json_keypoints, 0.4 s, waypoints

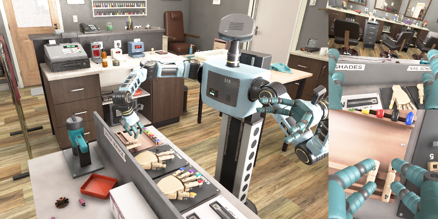R 509 -196 84, -31 -4 -95, -12 99 -1, 20, tips 19 -18 131, 19 18 131, -19 18 131, -19 -18 131. L 423 430 394, 91 -40 -7, -37 -90 24, 112, tips 19 66 131, 19 -66 131, -19 -66 131, -19 66 131. Base. Camera 1051 706 704, -57 -71 -42, -78 62 1
{"right": {"points": [546.1, -190.5, 198.2, 511.3, -215.7, 84.4, 506.4, -175.5, 84.2], "thumb": [18.7, -18.3, 130.6], "index": [18.6, 18.4, 131.1], "middle": [-18.6, 18.2, 130.9], "ring": [-18.6, -18.0, 131.0]}, "left": {"points": [313.0, 477.9, 402.1, 398.3, 371.1, 409.2, 447.3, 489.4, 378.1], "thumb": [18.6, 66.1, 131.0], "index": [18.6, -66.1, 131.0], "middle": [-18.6, -66.1, 131.0], "ring": [-18.6, 66.2, 131.0]}, "base": [0.0, 0.0, 0.000]}

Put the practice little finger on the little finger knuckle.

{"right": {"points": [544.9, -223.4, 176.3, 510.9, -236.7, 60.2, 519.4, -197.1, 60.3], "index": [18.6, 18.8, 131.1], "middle": [-18.6, 18.1, 130.9], "ring": [-18.6, -17.9, 131.0]}, "left": {"points": [313.0, 477.5, 402.1, 398.4, 370.8, 409.1, 447.3, 489.1, 378.2]}, "base": [0.0, -0.2, 0.000]}
